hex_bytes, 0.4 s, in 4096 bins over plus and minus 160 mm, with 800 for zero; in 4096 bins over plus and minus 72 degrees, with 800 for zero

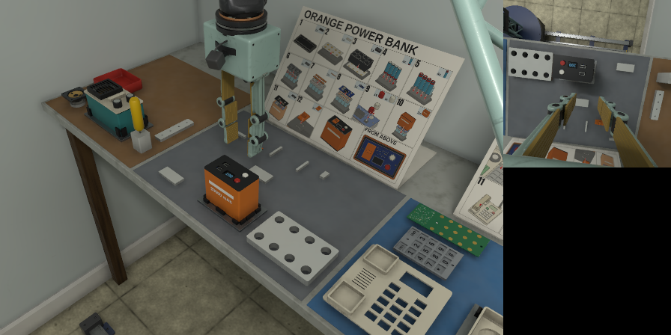R -11 527 736, 1 100 -1, -71 1 70, 57. Camera 643, 1 64 77, 100 -1 0

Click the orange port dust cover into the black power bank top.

45AA24A568117EE814E9D
